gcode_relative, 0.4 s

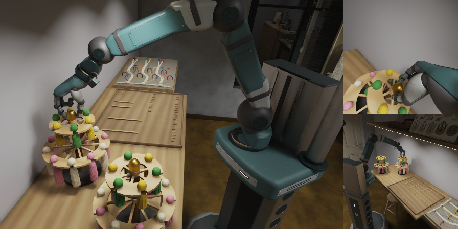R 614 -237 262, 0 0 -100, 91 -42 0, 15, tips 12 27 124, 17 69 125, 6 45 70. Base. Camera 619 462 658, -40 -76 -51, -90 43 6

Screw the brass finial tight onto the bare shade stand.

G91 G1 X0.0 Y0.0 Z0.0 A0.0 B0.0 C0.0 S7.2
M100 (thumb) -15.4 8.9 -0.1
M100 (index) 16.4 -7.9 0.2
